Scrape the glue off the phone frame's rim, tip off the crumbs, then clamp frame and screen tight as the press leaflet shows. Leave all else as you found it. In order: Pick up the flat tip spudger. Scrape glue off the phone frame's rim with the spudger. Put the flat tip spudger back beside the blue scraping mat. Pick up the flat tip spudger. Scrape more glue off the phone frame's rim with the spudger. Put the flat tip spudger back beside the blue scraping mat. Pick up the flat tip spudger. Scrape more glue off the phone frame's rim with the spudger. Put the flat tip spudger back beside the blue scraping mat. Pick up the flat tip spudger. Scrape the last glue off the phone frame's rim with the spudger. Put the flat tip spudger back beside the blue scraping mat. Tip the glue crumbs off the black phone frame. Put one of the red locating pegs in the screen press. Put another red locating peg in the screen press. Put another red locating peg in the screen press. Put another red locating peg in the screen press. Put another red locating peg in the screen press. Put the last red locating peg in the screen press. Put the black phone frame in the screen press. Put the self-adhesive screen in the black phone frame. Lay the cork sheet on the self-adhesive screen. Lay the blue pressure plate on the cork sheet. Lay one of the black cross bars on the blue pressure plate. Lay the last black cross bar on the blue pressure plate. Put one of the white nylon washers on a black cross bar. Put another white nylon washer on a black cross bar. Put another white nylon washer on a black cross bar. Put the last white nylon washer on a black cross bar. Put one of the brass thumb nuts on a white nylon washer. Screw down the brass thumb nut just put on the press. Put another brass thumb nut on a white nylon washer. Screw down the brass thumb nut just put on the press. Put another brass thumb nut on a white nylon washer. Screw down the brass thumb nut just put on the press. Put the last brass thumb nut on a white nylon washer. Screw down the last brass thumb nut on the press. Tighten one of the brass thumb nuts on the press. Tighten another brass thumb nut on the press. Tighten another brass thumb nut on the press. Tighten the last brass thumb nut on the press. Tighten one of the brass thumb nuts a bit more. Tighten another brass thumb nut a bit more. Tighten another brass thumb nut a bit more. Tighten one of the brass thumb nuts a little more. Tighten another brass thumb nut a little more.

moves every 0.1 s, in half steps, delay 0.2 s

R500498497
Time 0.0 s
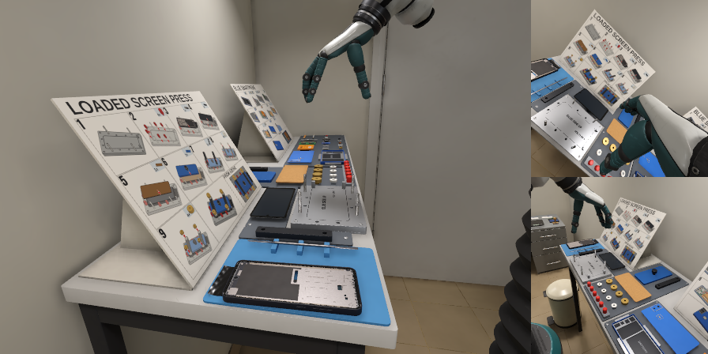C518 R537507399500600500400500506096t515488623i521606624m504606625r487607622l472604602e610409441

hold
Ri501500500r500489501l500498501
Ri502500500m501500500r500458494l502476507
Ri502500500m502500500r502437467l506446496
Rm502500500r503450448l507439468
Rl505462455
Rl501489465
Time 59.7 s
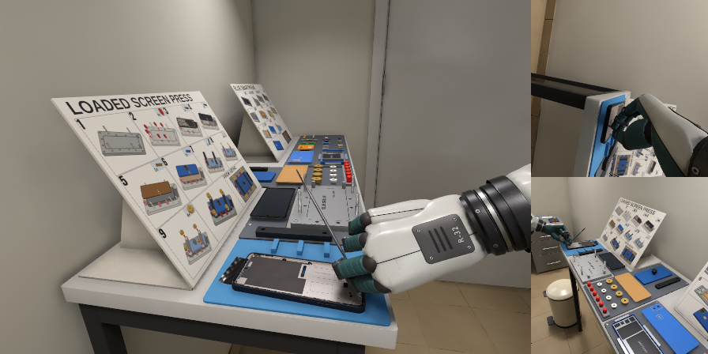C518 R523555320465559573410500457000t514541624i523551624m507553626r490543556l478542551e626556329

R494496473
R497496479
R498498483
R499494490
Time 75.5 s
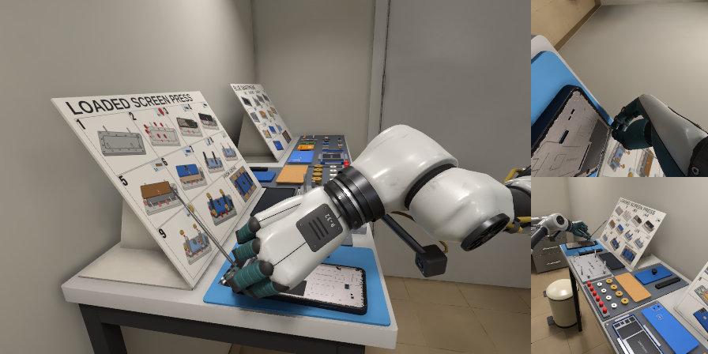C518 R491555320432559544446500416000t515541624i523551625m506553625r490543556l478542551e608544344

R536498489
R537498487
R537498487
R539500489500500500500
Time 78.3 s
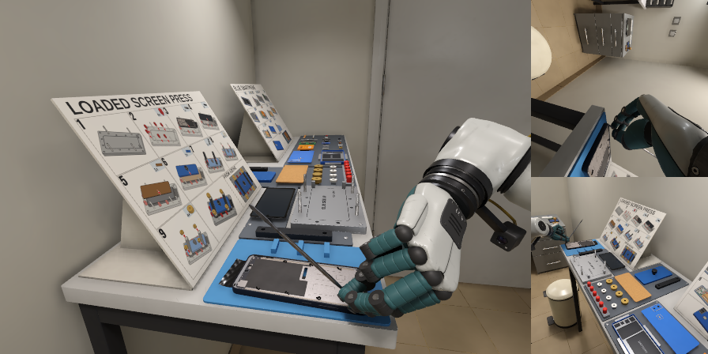C518 R521555310420558513484500401000t515541624i523552625m506553625r490543556l478542551e625543371

R507498502500480497500
R508498506500474500500
R508498509500472500500
R507498510500478500500
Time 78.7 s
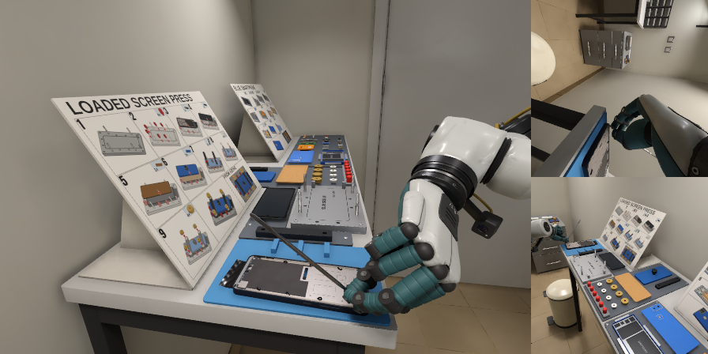C518 R522555310419559501498500400000t515541624i523552625m506553625r490543556l478542551e622535380

R507498510500484500500
R505498509500488500500
R504496510500492500500
R501490507500496500500
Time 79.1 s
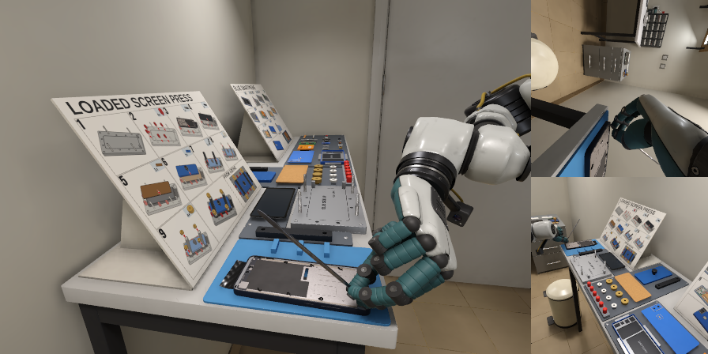C518 R523555311420559489513500401000t515541624i523553625m506553625r490543556l478542551e618521390

R498484504t503514494i499493497m499493497
hold
R501492499
hold
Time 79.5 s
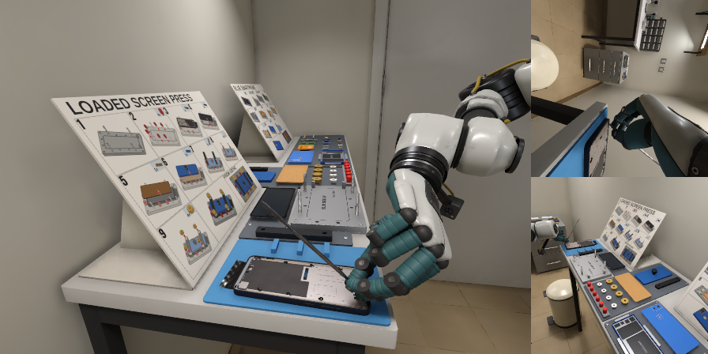C518 R522554313420559487516500401000t516541624i524553625m506553625r490543556l478542551e616513394

hold
R501496499
R500494508501504499500
R498488521504516496500
R497486532506526495500
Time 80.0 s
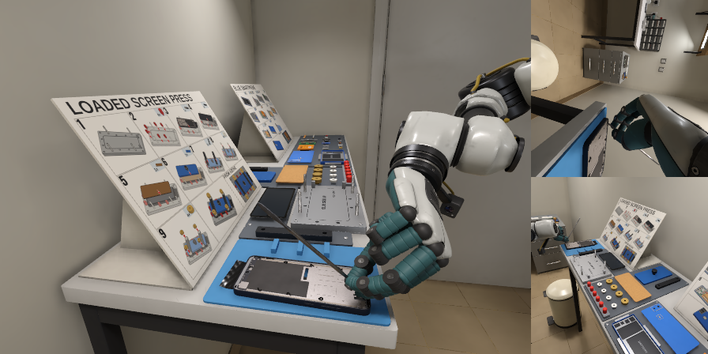C518 R522553313420559487516500401000t516541624i524552625m505553625r490543556l478542551e616512394

R498486540504532496500
R500488538503536500500
R503490530498536504500
R502494523495530507500t502514495m500494497e514514503
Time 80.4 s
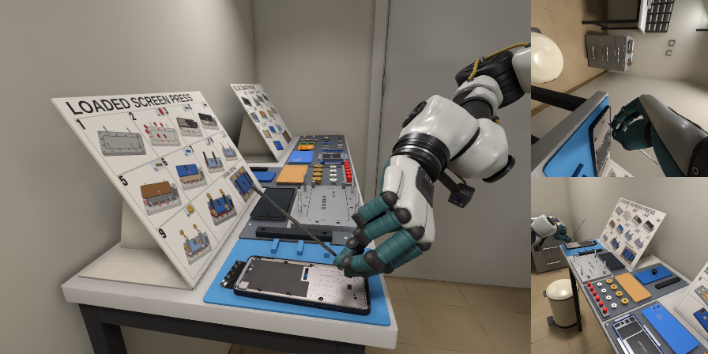C518 R521551321421561504497503400000t516541624i524552625m505552625r490543556l478542551e615505397

R498504518497520506500
R494510511497512503500
R496508504
R499502501499502501500
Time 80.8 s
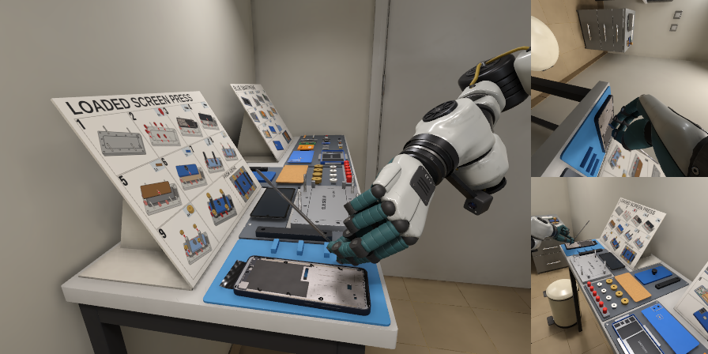C518 R521552326421559518478501402000t515541624i524552625m505553625r490543556l478542551e617506398

hold
R501498499
hold
hold
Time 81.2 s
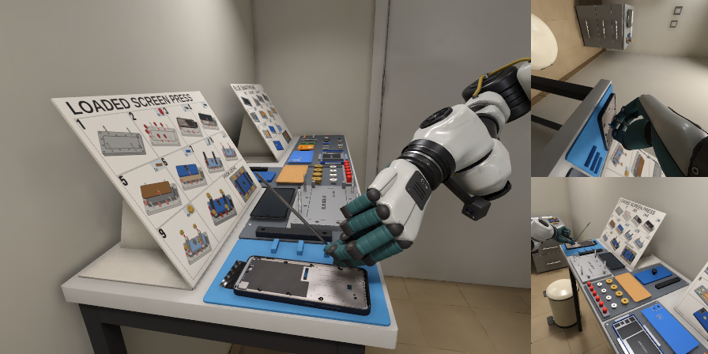C518 R520553327421559519477500403000t515541624i524552625m505553625r490543556l478542551e620512396

hold
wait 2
R500498497
hold
hold
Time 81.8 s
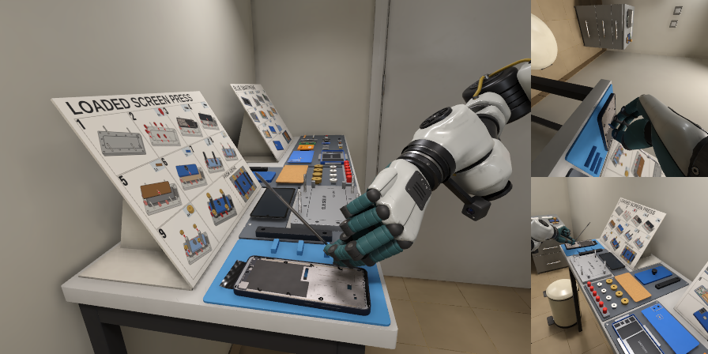C518 R520553327421559519477500403000t515541624i524552625m505553625r490543556l478542551e620512396

hold
hold
Rt501514495i497492497
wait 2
R501500501500498500500
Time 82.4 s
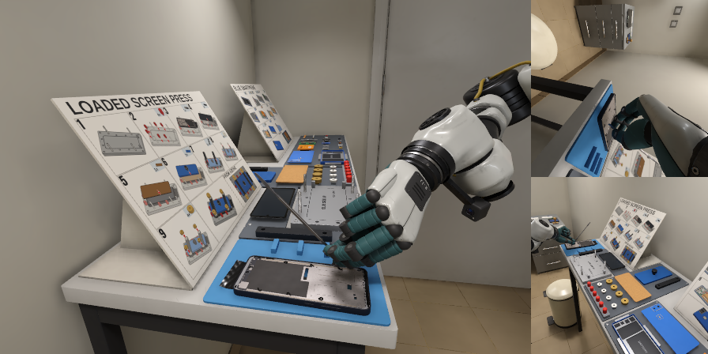C518 R520553327421559519477500403000t515541624i524552625m505553625r490543556l478542551e620514395

R504504504501494501500
R505506506
R504502504
R504500504
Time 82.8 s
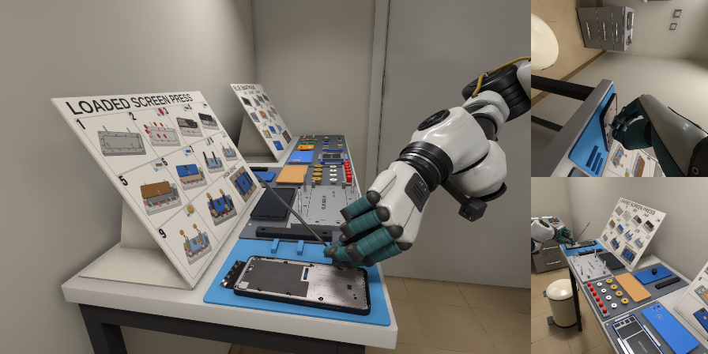C518 R520554328421558517479500402000t515541624i523552625m505553625r490543556l478542551e620511396

R504498504
R504500502500502500500
R503500500500504500500
R506502497499504499500
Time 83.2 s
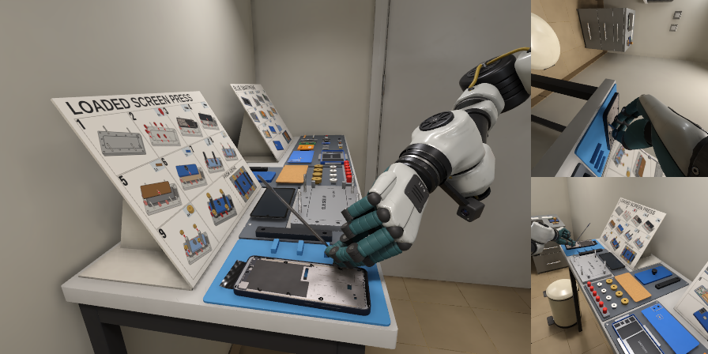C518 R521554329421558517479500402000t515541624i523552625m505553625r490543556l478542551e619506398

R509502498500506500500
R510502499500508500500
R510502496500508500500
hold
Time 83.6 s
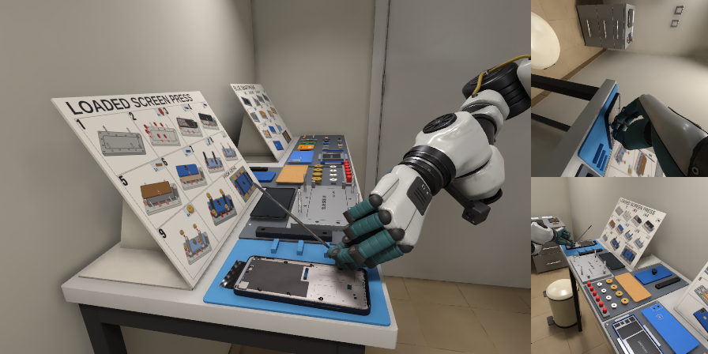C518 R522555329421559520476500403000t514541624i523552625m505553625r490543556l478542551e620510397

R503498497
hold
hold
hold
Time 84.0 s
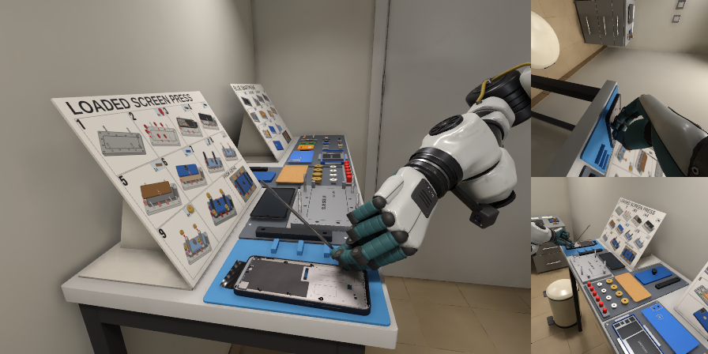C518 R523556329422559522473500404000t514541624i523552625m505553625r490543556l478542551e622514396

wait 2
R503488497500504500500
R502480496500506500500
R499482493501508501500
R499492490501510501500
R503498489500508500500
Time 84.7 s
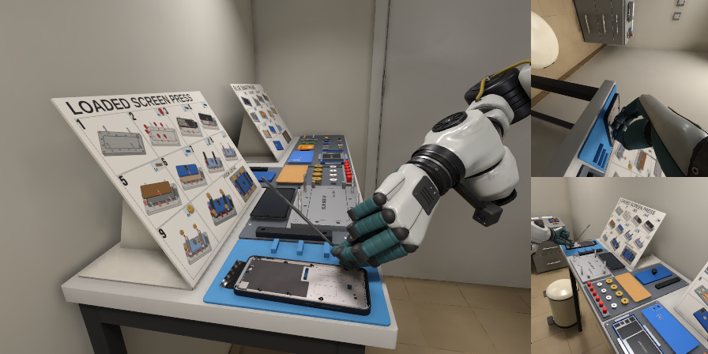C518 R523554328423559523471500404000t514541624i523552625m505553625r490543556l478542551e621513397

R503496492500504500500
R502496496500502500500
hold
hold
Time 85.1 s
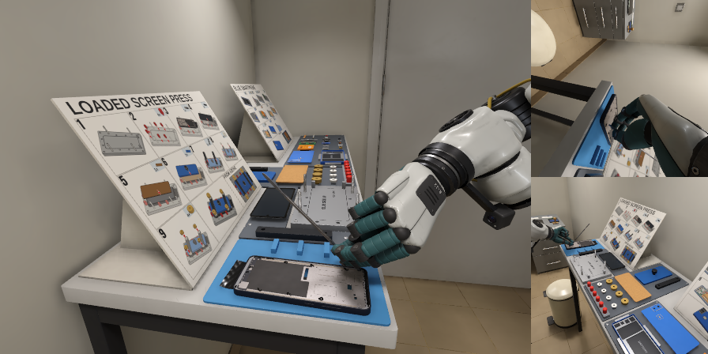C518 R523553327424559528466500406000t514541624i523552625m505553625r490543556l478542551e624523392

hold
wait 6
R488496505498500489500
R477494510495498477500
R471490513494496473500
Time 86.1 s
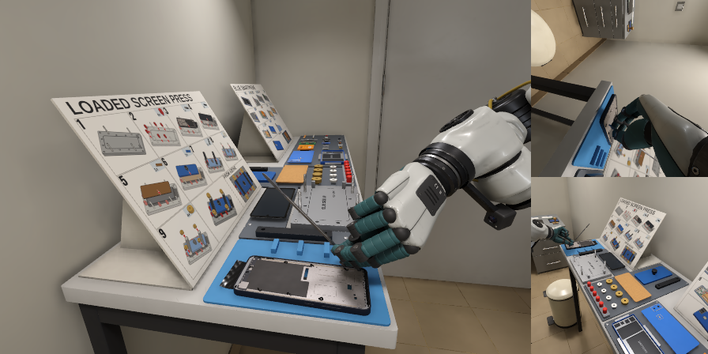C518 R523553327424559528465500406000t514541624i523552625m505553625r490543556l478542551e624523391

R474492513494496473500
R478492515494498473500
R484492512494498473500
R490494512494498473500
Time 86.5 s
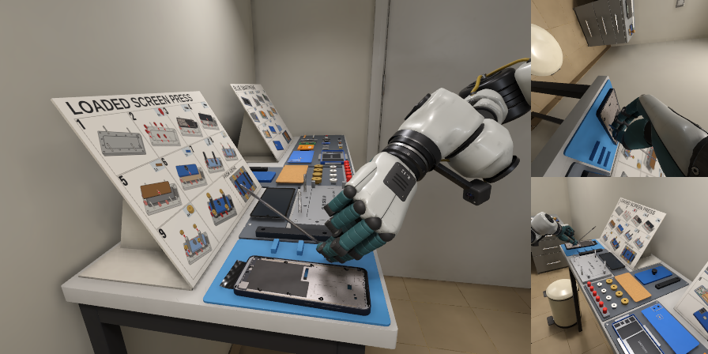C518 R518553330435572524468502405000t514541624i523552625m505553625r490543556l478542551e616511394

R495494513494496473500
R502496514494496473500
R508496514496498472500
R515496513496498472500
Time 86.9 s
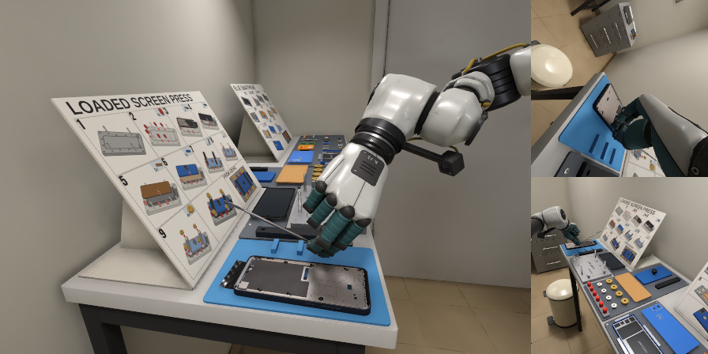C518 R516553333450585519470504405000t514541624i523552625m505553625r490543556l478542551e610505393

R521498514494496473500
R525498515494496473500
R529498514494498473500
R532498514494498473500
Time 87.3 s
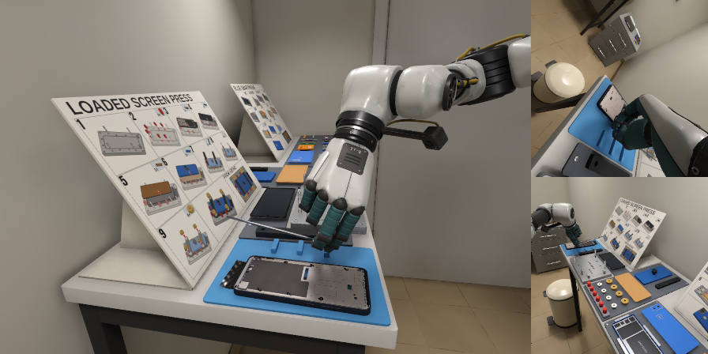C518 R518554336468593515473506404000t514541624i523552625m505553625r490543556l478542551e607500393

R532500514495498474500
R522506507495498483500
R510512502
R504512499
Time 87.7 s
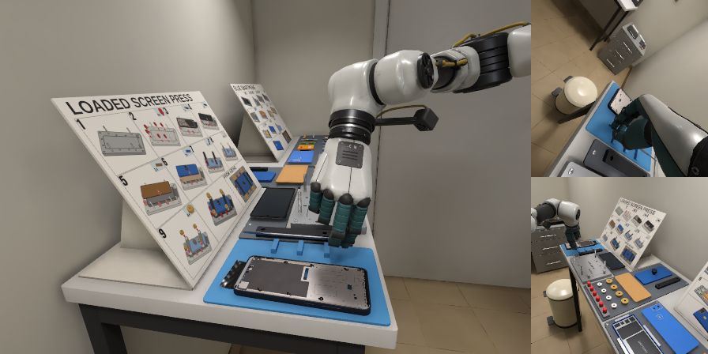C518 R525555339486598511477507403000t514541624i523552625m505553625r490543556l478542551e606495394

R503508500
R503504500t504514495
R503502500
hold
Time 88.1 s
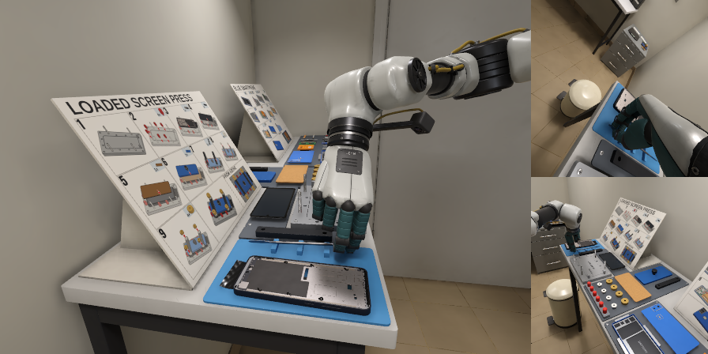C518 R526557339489599509477506403000t514541624i523552625m505553625r490543556l478542551e606499393

Rt502510496i499494497m500495497
Rt501504499i500498499m500498499
Rt500499500i500501500m500501500
Rt500497500i500503500m500503500
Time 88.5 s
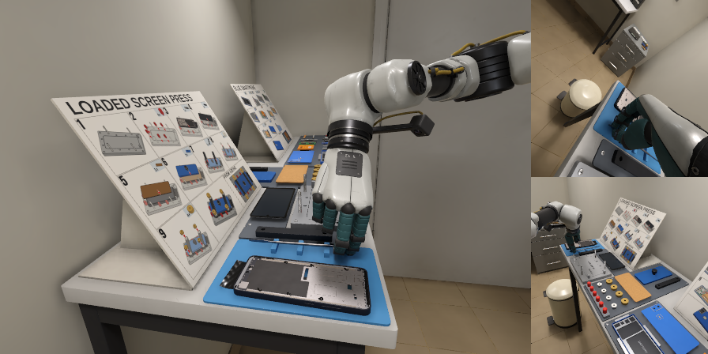C518 R526558339489599509477507403000t515541624i523552625m505553625r490543556l478542551e606500393

Rt500495500i500505500m500505500
Rt500495500i500506500m500506500r500500503l500498504
Rr500499504l500499503
Rm501502500r500498507l501498505
